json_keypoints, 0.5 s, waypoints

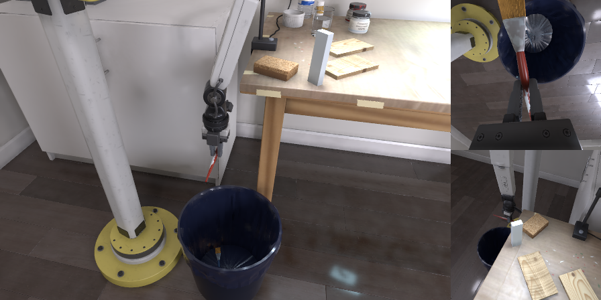R 323 101 578, 0 0 -100, 96 29 0, 10. Camera 658 -453 1109, -38 68 -63, 87 48 0
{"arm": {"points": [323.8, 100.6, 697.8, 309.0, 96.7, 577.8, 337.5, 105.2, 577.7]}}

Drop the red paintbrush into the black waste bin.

{"arm": {"points": [366.9, 77.2, 586.7, 357.1, 74.7, 466.7, 376.3, 80.4, 466.7]}}
